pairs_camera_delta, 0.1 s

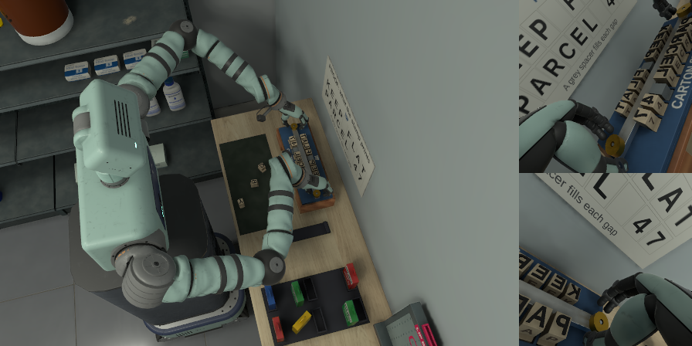R 184 60 1348, 12 46 88, 99 5 -16, 34, tips 12 16 105, 20 62 105, 6 63 105. L 121 -166 1467, 10 46 88, -99 -7 15, 34, tips 13 -16 104, 20 -62 105, 5 -63 105. Base. Camera 1321, -4 -45 -89

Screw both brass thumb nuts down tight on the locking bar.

R: position x=-1 y=+1 z=-2 rotation rx=-1.1 ry=-9.8 rz=-18.0 grip=+1 thumb thumb_x=+0 thumb_y=+0 thumb_z=+0 index index_x=+0 index_y=+1 index_z=+0 middle middle_x=+0 middle_y=+1 middle_z=+0 | L: position x=+1 y=+1 z=-2 rotation rx=-0.8 ry=-8.9 rz=-18.4 grip=+1 thumb thumb_x=+1 thumb_y=+0 thumb_z=-1 index index_x=+0 index_y=+0 index_z=+0 middle middle_x=+1 middle_y=+0 middle_z=+0 | base forward=+0 left=+0 turn_left=+0.0
